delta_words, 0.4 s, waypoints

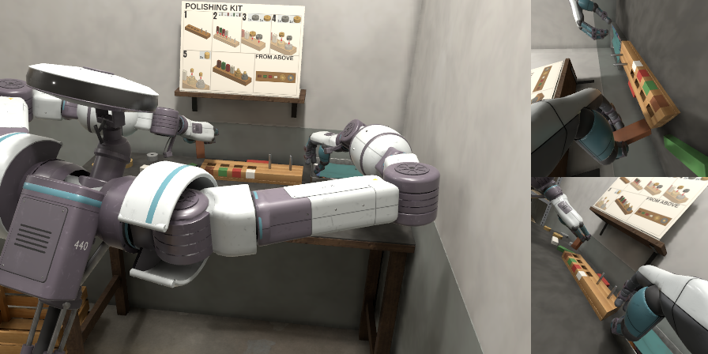R 181 673 1544, -18 93 33, -44 -38 82, 25, tips 21 35 153, 30 80 155, 5 81 154. L -219 647 1682, -15 52 84, -98 3 -19, 25, tips 21 -35 153, 29 -80 154, 6 -81 154. Base. Camera 1582, 1 43 91, 100 -3 0

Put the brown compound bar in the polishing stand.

R right 0t500500500m501501500 L right 24 down 5 near 11 tipaway 11 cw 11 tipleft 2 close 15t501483496i500512496m500506498 B500500500
